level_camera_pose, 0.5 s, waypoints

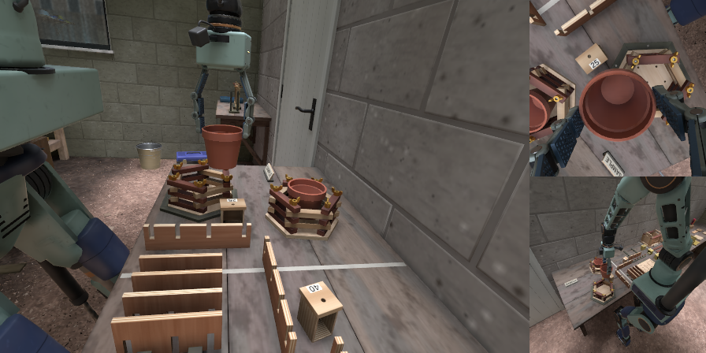R -80 125 565, 1 100 0, -99 1 14, 90. Base. Camera 334, 3 38 92, 100 -8 0
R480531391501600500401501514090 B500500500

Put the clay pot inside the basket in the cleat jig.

R466535403500600500401500485083
